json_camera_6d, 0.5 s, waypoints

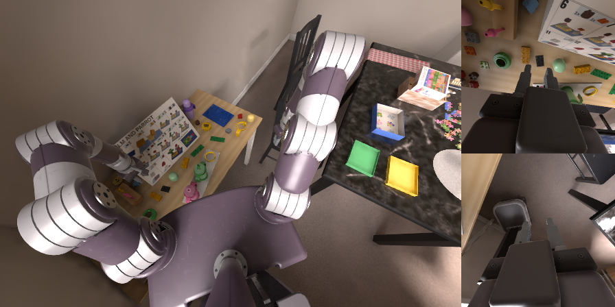R 239 -61 811, 0 46 89, 95 -29 15, 35. L -423 112 801, 2 46 89, 50 -77 40, 30. Base. Camera 938, 0 -46 -89
{"right": {"position": [0.239, -0.061, 0.811], "rotation": [-0.321, -0.842, 0.433, 0.947, -0.285, 0.146], "gripper": 0.035}, "left": {"position": [-0.423, 0.112, 0.801], "rotation": [-0.868, -0.433, 0.243, 0.496, -0.772, 0.397], "gripper": 0.030}, "base": [0.000, 0.000, 0.000]}

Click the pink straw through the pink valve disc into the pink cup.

{"right": {"position": [0.239, -0.061, 0.811], "rotation": [-0.321, -0.842, 0.433, 0.947, -0.286, 0.145], "gripper": 0.035}, "left": {"position": [-0.517, 0.182, 0.781], "rotation": [-0.979, -0.177, 0.104, 0.205, -0.866, 0.457], "gripper": 0.030}, "base": [0.000, 0.000, 0.000]}
